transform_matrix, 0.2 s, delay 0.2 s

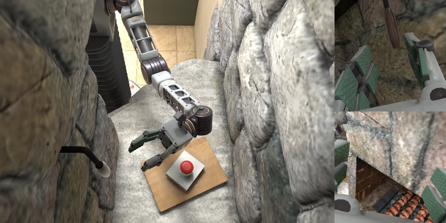R 303 -280 706, 82 57 -11, 56 -82 -8, 112. L 807 367 595, 57 -76 32, -81 -59 3, 51. Camera 993 412 1245, -43 3 -90, 1 100 3
right matrix: 0.133 0.562 0.816 0.303 -0.006 -0.823 0.568 -0.280 0.991 -0.080 -0.106 0.706; gripper: 0.112
left matrix: -0.161 -0.808 0.567 0.807 0.273 -0.589 -0.761 0.367 0.948 0.032 0.315 0.595; gripper: 0.051

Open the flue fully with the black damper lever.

right matrix: 0.132 0.563 0.816 0.302 -0.006 -0.823 0.568 -0.281 0.991 -0.079 -0.105 0.706
left matrix: -0.236 -0.829 0.506 0.814 0.360 -0.559 -0.747 0.349 0.902 0.006 0.431 0.635
